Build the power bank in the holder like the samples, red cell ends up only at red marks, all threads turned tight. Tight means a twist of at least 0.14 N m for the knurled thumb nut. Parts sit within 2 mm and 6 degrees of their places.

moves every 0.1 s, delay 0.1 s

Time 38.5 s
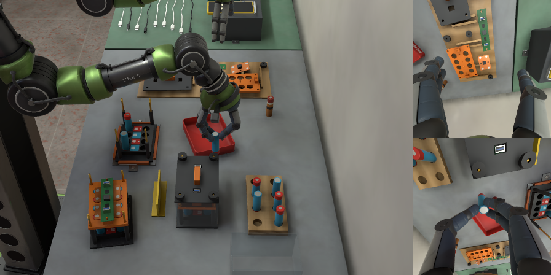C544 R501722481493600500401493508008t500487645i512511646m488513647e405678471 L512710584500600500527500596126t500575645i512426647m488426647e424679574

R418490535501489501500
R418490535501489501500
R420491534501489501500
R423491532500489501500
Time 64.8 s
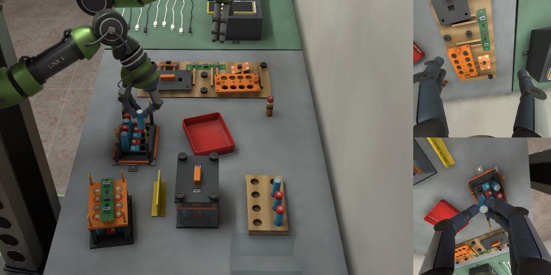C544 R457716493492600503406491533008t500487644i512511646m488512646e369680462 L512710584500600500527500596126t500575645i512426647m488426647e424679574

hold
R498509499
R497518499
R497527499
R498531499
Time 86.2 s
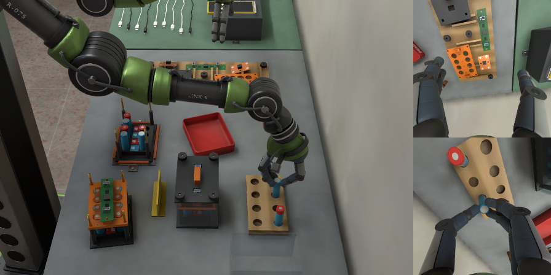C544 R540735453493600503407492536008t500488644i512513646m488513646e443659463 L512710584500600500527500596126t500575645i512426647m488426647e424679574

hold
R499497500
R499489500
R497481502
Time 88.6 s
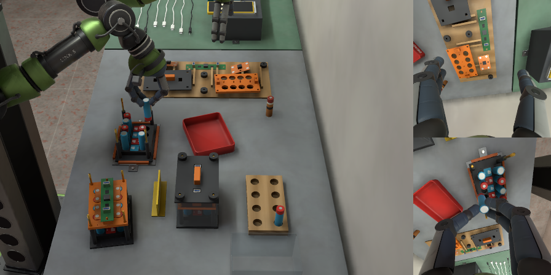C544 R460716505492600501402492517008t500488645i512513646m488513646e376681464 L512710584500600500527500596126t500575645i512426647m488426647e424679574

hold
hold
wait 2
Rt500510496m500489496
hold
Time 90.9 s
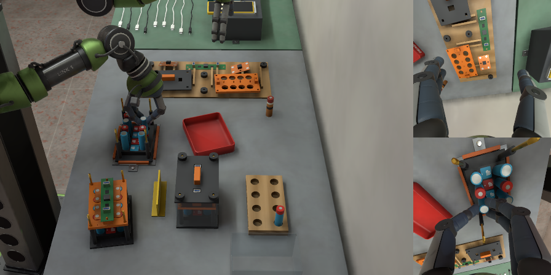C544 R457732506491600501402491516008t500488645i512513646m488513646e372681462 L512710584500600500527500596126t500575645i512426647m488426647e424679574

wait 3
R499502499
R499504499
R499505499
R499505500t500507498i500493498m500492497
Rt500502499i500498499m500497499
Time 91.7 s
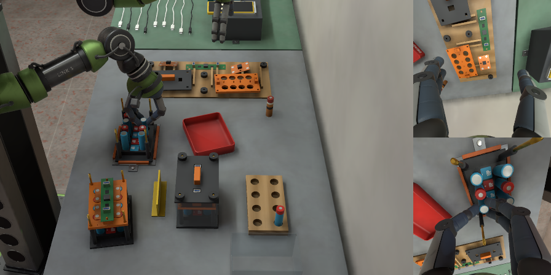C544 R457734505491600501402491516008t500488645i512513646m488513646e372681462 L512710584500600500527500596126t500575645i512426647m488426647e424679574

Rt500499500i500501500m500501500
Rt500498500i500502500m500502500
Rt500497500i500504500m500504500
Rt500496500i500504500m500504500
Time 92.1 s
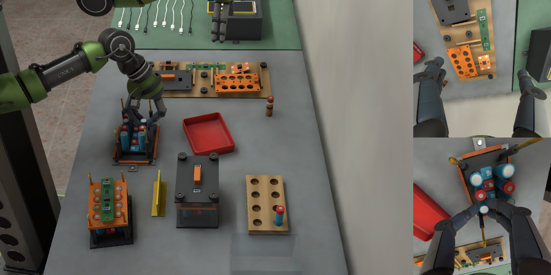C544 R457734506491600501402491516011t500486645i512514646m488514646e372681462 L512710584500600500527500596126t500575645i512426647m488426647e424679574

Ri500504500m500504500
Rt500497500i500502500
Rt500497500
hold
R498498500i500501500
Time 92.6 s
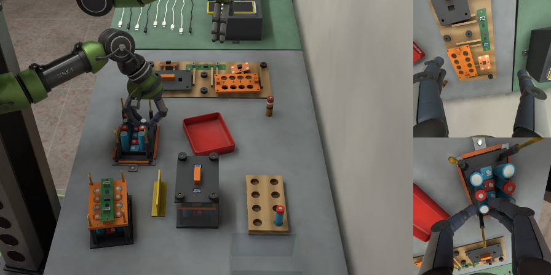C544 R457734506491600501402491516020t500481645i512518646m488519646e372681462 L512710584500600500527500596126t500575645i512426647m488426647e424679574

R499489499
R500477498
R504464495
R510456490500501499500
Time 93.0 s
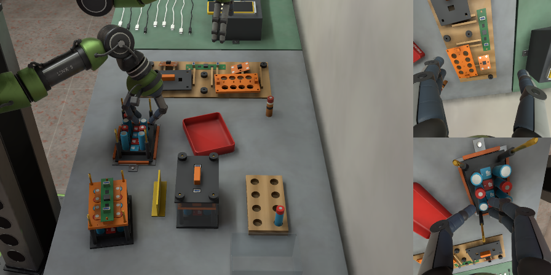C544 R457732505491600501402491516022t500480645i512519646m488519646e372681462 L512710584500600500527500596126t500575645i512426647m488426647e424679574

R523457478500503499500
R537464466500504500500
R549476456500505500500
R556487449500506500500
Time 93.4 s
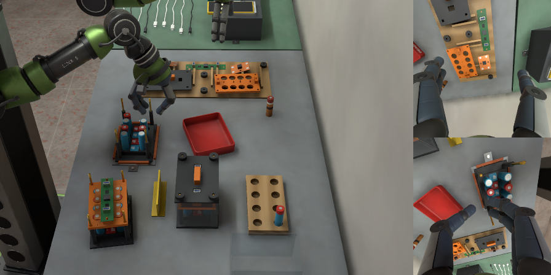C544 R465718498491600502402491519022t500480645i512519646m488519646e375681465 L512710584500600500527500596126t500575645i512426647m488426647e424679574

R559494446499506499500
R560498445499506499500
R560499444499506499500
R560499444499506499500
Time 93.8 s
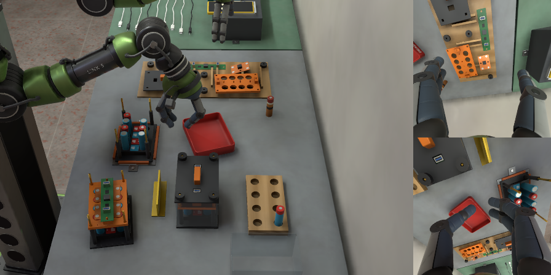C544 R484716482491600503404491525022t500480645i512519646m488519646e388681469 L512710584500600500527500596126t500575645i512426647m488426647e424679574

R560499444499507499500
R560499445499507499500
R561499444500507498500
R560499444500506498500
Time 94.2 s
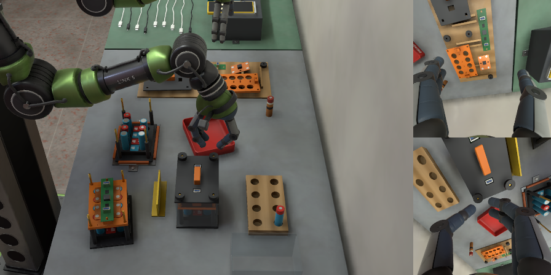C544 R503716464492600503406491532022t500480645i512519646m488519646e405679468 L512710584500600500527500596126t500575645i512426647m488426647e424679574

R560499445500506498500
R560499445499506499500
R558500447499506499500
R555503450499506499500
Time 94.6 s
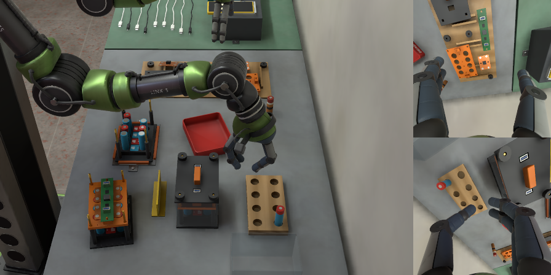C544 R520716449493600504408492538022t500480645i512519646m488519646e423672463 L512710584500600500527500596126t500575645i512426647m488426647e424679574

R546512459499505499500
R535522469
R521529481500502499500
R510529491
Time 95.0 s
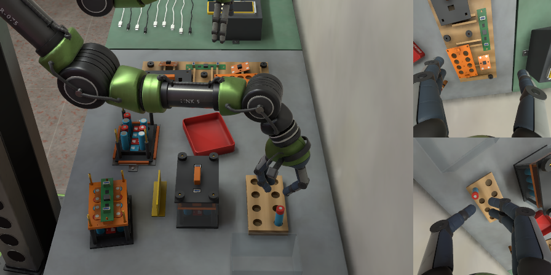C544 R537721433493600503410492543022t500480645i512519646m488519646e439661457 L512710584500600500527500596126t500575645i512426647m488426647e424679574

R503521497
hold
hold
hold
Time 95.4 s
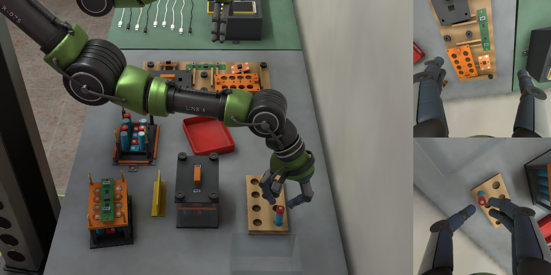C544 R539727432493600504410492543022t500480645i512519646m488519646e443658455 L512710584500600500527500596126t500575645i512426647m488426647e424679574

hold
hold
hold
R499508500499501499500
R499516500
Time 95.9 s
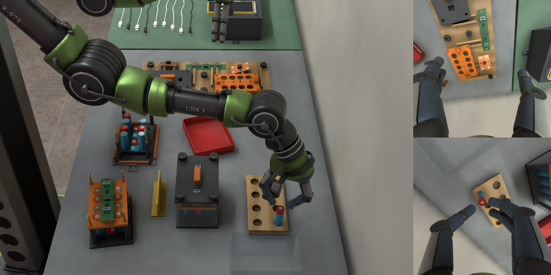C544 R539727432494600504410493543022t500480645i512519646m488519646e443658455 L512710584500600500527500596126t500575645i512426647m488426647e424679574

R499521500
R499519500t500503500i500497500m500496500
R498513500t500504500
Ri500496500m500496500
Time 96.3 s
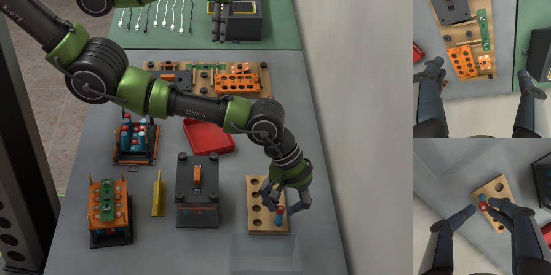C544 R539734432494600503411493544020t500481645i512518646m488518646e444657455 L512710584500600500527500596126t500575645i512426647m488426647e424679574

Rt500504500i500496500m500495500
Rt500504500
R499499500t500504500i500496500m500495500
Rt500499500i500496501m500501500
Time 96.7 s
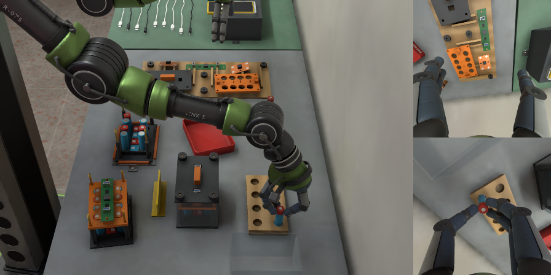C544 R539735431494600503411494544012t500485645i512514646m488514647e444657455 L512710584500600500527500596126t500575645i512426647m488426647e424679574

hold
Rt500505498i500498499m500496498
Rt500511496i500496497m500492497
Rt500509497i500498498m500493498
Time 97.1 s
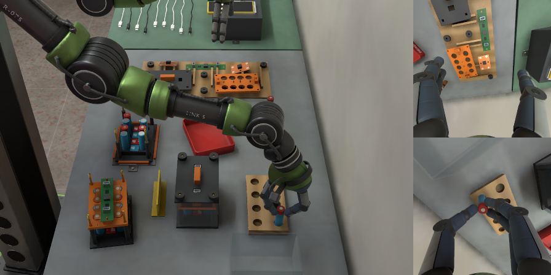C544 R539735431494600503411494544012t500484645i512512647m488514647e444657455 L512710584500600500527500596126t500575645i512426647m488426647e424679574

Rt500508497i500496498m500492498
hold
Ri500495498m500491497
R498497500
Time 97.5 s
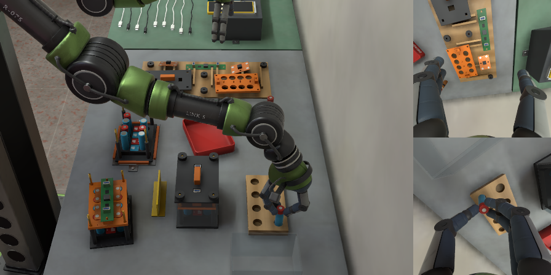C544 R539735431494600503411494544009t500487645i512512646m488513647e444657455 L512710584500600500527500596126t500575645i512426647m488426647e424679574

R499489500
R498480502
R492476513500499500500
R484477528500498500500
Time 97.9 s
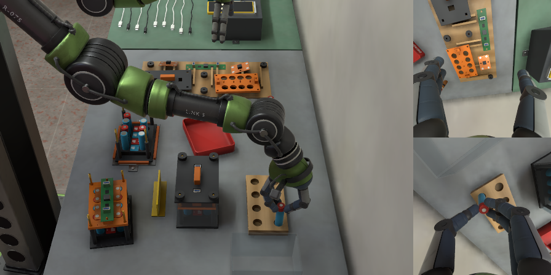C544 R539732431494600503411494544009t500487645i512512646m488513647e443657455 L512710584500600500527500596126t500575645i512426647m488426647e424679574

R474482546500496501500
R466486560500496501500t500508497m500491496
R460489569500495501500t500510496i500494498m500490496
R455490572500495501500t500511495i500493497m500489495
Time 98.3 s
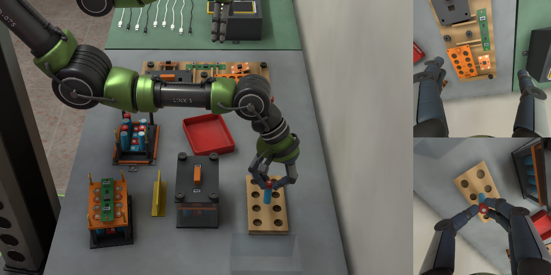C544 R532726446494600502409494541009t500487645i512512646m488513647e434665461 L512710584500600500527500596126t500575645i512426647m488426647e424679574

R451491573501494501500m500489496
R448492571501494501500t500511496
R444492568501494501500
R440492565500494501500
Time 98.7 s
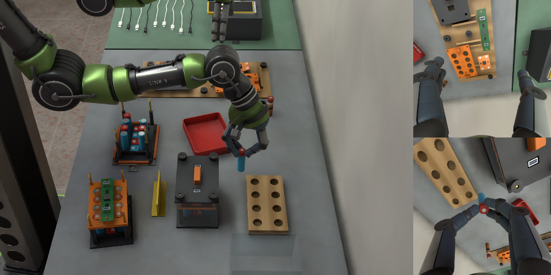C544 R517723469494600502407493535008t500487644i512512645m488513647e420673469 L512710584500600500527500596126t500575645i512426647m488426647e424679574

R436491561500494501500
R433491557501495501500
R429491553501495501500
R427492549501494501500
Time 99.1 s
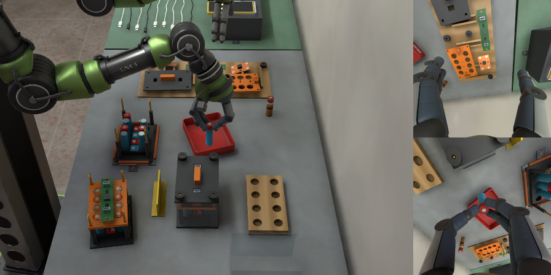C544 R500721486493600501405493530008t500488645i512512645m488513647e404679473 L512710584500600500527500596126t500575645i512426647m488426647e424679574

R426492545500494501500
R427492541500494501500
R432493535500495501500
R439494529501496501500
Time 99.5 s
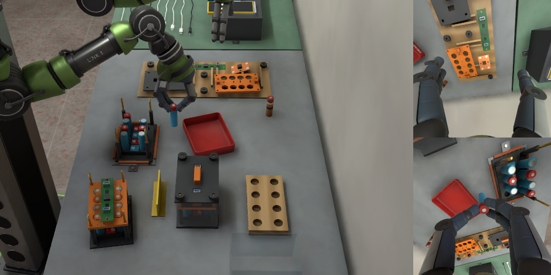C544 R475718503493600501403493523008t500488645i512512645m488513647e388681471 L512710584500600500527500596126t500575645i512426647m488426647e424679574

R450495523501497501500
R460496518
R474498511t500510496m500488495
R486499506500499501500t500506498i500497499m500491497
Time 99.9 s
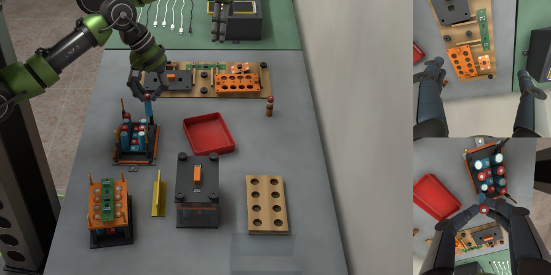C544 R460717511492600501402492520008t500488645i512512645m488513647e379681466 L512710584500600500527500596126t500575645i512426647m488426647e424679574

hold
hold
hold
hold
hold
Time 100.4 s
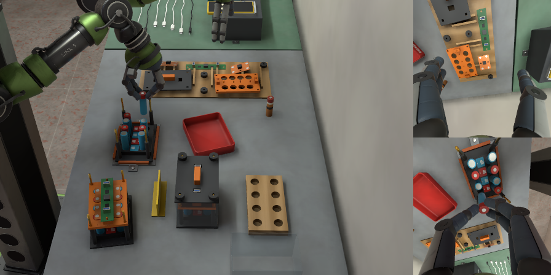C544 R458717512492600501402492520009t500487645i512512646m488513647e378681465 L512710584500600500527500596126t500575645i512426647m488426647e424679574

R498507499503500498500
R497515499505500497500
R497525498505500497500
R498529499
R498529499
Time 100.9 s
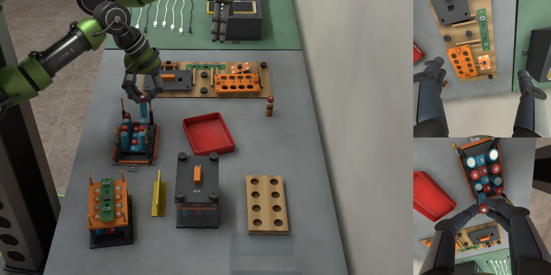C544 R457719512493600504402493519009t500487645i512512646m488513647e375681463 L512710584500600500527500596126t500575645i512426647m488426647e424679574

R499525500
R499519500
R499513500
R499509500
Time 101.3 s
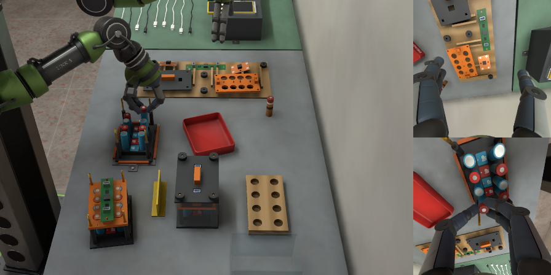C544 R457729512494600506402493519009t500487645i512512646m488513647e373681462 L512710584500600500527500596126t500575645i512426647m488426647e424679574

R499507500
R499505500
R499504500
hold
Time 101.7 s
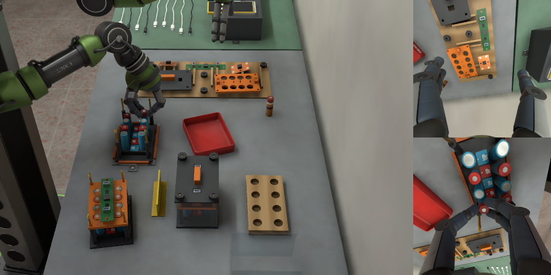C544 R457732512495600506402494519009t500487645i512512646m488513647e373681462 L512710584500600500527500596126t500575645i512426647m488426647e424679574

hold
hold
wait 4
R499502500
R499505500m500490496
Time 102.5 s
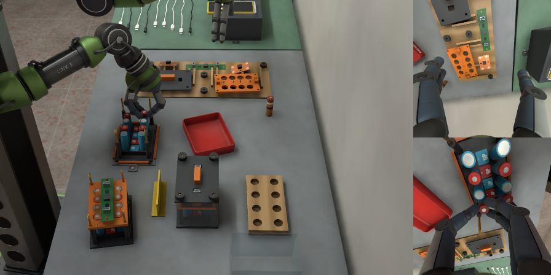C544 R457732512495600506402494519009t500487645i512512646m488513647e373681462 L512710584500600500527500596126t500575645i512426647m488426647e424679574

R499506500
R499505500t500505498i500497499m500493497
R499503500t500502499i500499499m500497499
Rt500499500i500501500m500501500
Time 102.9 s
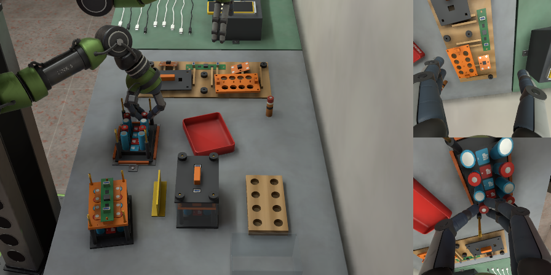C544 R457734512495600506402494519009t500487645i512512646m488513647e373681462 L512710584500600500527500596126t500575645i512426647m488426647e424679574

Rt500498500i500502500m500502500
Rt500497500i500504500m500504500
Rt500496500i500505500m500504500
R499500499t500495500i500506501m500505500
